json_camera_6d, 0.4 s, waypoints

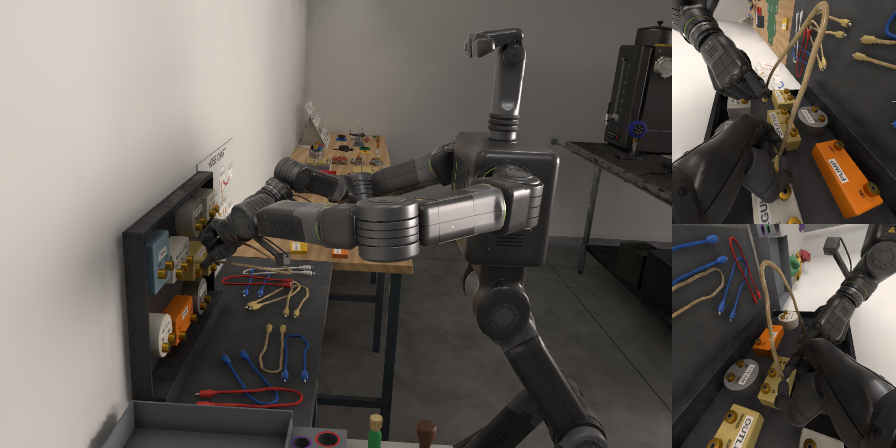R -244 44 1415, -75 62 23, -4 30 -95, 0, tips 17 36 107, 19 55 108, 6 45 63, -10 43 55, -22 42 50. L -283 87 1281, -75 62 22, -4 30 -95, 0, tips 18 -37 104, 19 -54 107, 6 -44 65, -10 -43 58, -22 -42 52. Base. Camera 1513, 4 -95 -29
{"right": {"position": [-0.244, 0.044, 1.415], "rotation": [0.664, 0.720, 0.201, -0.042, 0.304, -0.952], "gripper": 0.000, "thumb": [0.017, 0.036, 0.107], "index": [0.019, 0.055, 0.108], "middle": [0.006, 0.045, 0.063], "ring": [-0.010, 0.043, 0.055], "little": [-0.022, 0.042, 0.050]}, "left": {"position": [-0.283, 0.087, 1.281], "rotation": [0.663, 0.723, 0.196, -0.039, 0.295, -0.955], "gripper": 0.000, "thumb": [0.018, -0.037, 0.104], "index": [0.019, -0.054, 0.107], "middle": [0.006, -0.044, 0.065], "ring": [-0.010, -0.043, 0.058], "little": [-0.022, -0.042, 0.052]}, "base": [0.000, 0.000, 0.000]}

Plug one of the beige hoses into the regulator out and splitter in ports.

{"right": {"position": [-0.244, 0.044, 1.415], "rotation": [0.664, 0.720, 0.201, -0.041, 0.304, -0.952], "gripper": 0.000, "thumb": [0.018, 0.044, 0.102], "index": [0.020, 0.048, 0.104], "middle": [0.006, 0.045, 0.062], "ring": [-0.010, 0.044, 0.055], "little": [-0.022, 0.042, 0.050]}, "left": {"position": [-0.284, 0.086, 1.281], "rotation": [0.662, 0.723, 0.197, -0.039, 0.296, -0.954], "gripper": 0.014, "thumb": [0.018, -0.027, 0.106], "index": [0.017, -0.068, 0.108], "middle": [0.006, -0.044, 0.073], "ring": [-0.010, -0.042, 0.063], "little": [-0.021, -0.039, 0.059]}, "base": [0.000, 0.000, 0.000]}
